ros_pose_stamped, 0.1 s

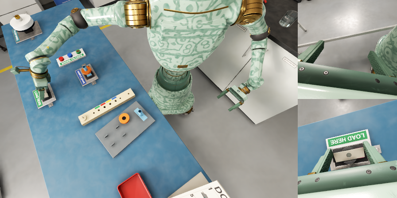R 314 -777 896, 29 -47 -84, -86 -52 -1, 76. L 313 288 667, 39 -75 -53, -91 -25 -32, 110. Base. Camera 713 -192 1570, -44 -1 -90, 2 100 -3
right_pose: {position: {x: 0.3143, y: -0.7771, z: 0.8963}, orientation: {x: 0.833, y: -0.472, z: 0.252, w: 0.137}}
right_gripper: {position: 0.0755}
left_pose: {position: {x: 0.3133, y: 0.2877, z: 0.6667}, orientation: {x: 0.646, y: -0.588, z: 0.458, w: 0.167}}
left_gripper: {position: 0.1100}
base: {forward: 0.0000, left: 0.0000, turn_left: 0.000}

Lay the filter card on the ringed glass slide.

right_pose: {position: {x: 0.3139, y: -0.7768, z: 0.8942}, orientation: {x: 0.834, y: -0.472, z: 0.252, w: 0.137}}
right_gripper: {position: 0.0723}
left_pose: {position: {x: 0.3134, y: 0.2878, z: 0.6666}, orientation: {x: 0.646, y: -0.588, z: 0.458, w: 0.167}}
